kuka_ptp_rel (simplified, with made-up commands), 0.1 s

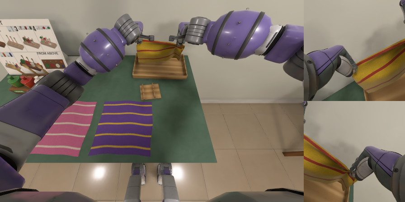R joints 106 38 -97 89 24 -54 81, 688 -147 204, 41 -1 -91, 91 -4 41, 0, tips 15 31 124, 21 45 124, 3 43 124, -13 47 122. L joints 79 20 -54 84 11 -64 50, 694 61 205, 41 -1 -91, -91 3 -41, 0, tips 13 -44 122, 17 -51 125, 3 -44 123, -12 -47 121. Torso joints 469. Base. Head 0 60. Camera 135 0 520, 50 0 -87, 0 -100 0

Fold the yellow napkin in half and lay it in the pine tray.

R: PTP_REL {A1 -0.59, A2 -1.01, A3 0.50, A4 -2.80, A5 -1.35, A6 1.78, A7 0.09}
L: PTP_REL {A1 0.53, A2 -1.17, A3 0.13, A4 -2.99, A5 -1.09, A6 2.55, A7 0.13}
